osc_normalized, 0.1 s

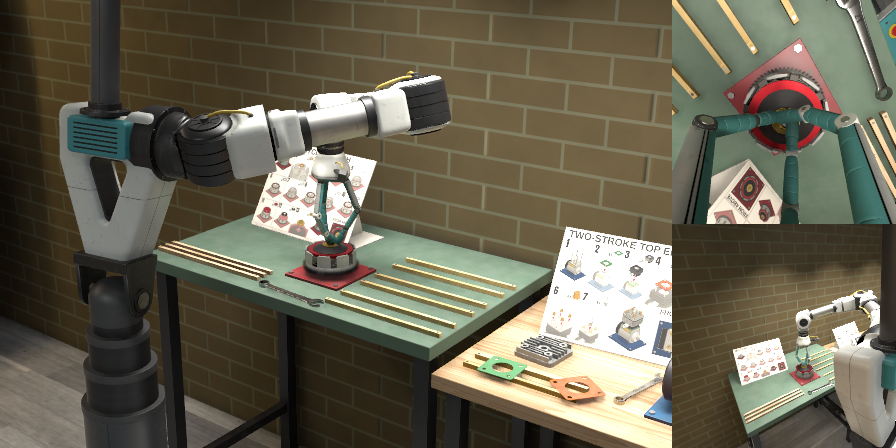R 495 -203 83, 1 0 -100, -29 96 0, 10, tips 0 -13 199, 4 -8 194, 11 5 192. Camera -1306 -1213 827, 83 46 -32, 48 -88 -1

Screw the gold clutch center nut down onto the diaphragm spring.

[-0.001, 0.003, 0.002, 0.003, 0.000, -0.214, 1.00, 0.000, -0.006, -0.002, -0.017, -0.007, -0.005, 0.018, -0.015, -0.006]
